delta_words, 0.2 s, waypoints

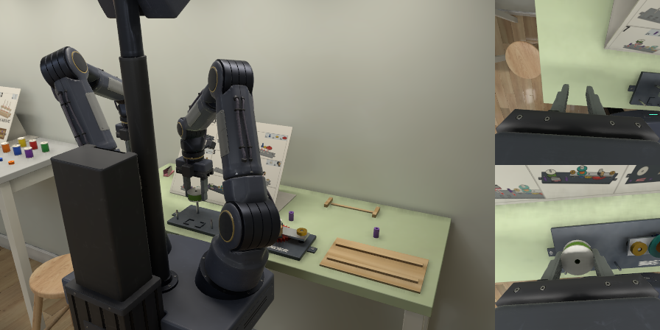R -177 584 1227, 0 100 0, 88 0 -48, 51. L -400 512 1384, 0 100 0, 87 0 -49, 31. Base. Camera 663, -1 37 93, 100 2 0

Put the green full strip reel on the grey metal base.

R down 12 tipaway 0 close 8 L right 0 B500500500
